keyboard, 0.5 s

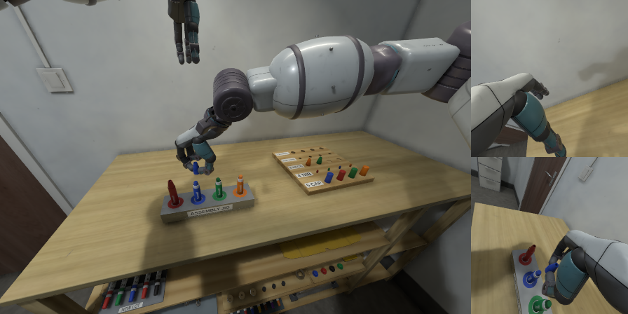R -116 283 386, 1 100 -1, -86 1 50, 7, tips 24 37 133, 27 73 135, 9 55 79. L -136 -14 555, 0 100 0, 41 0 -91, 119, tips 22 14 152, 30 -130 154, 6 -130 154. Base. Camera 1262, 0 52 86, 100 0 0

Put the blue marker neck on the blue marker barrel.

R> a1 f4 x7
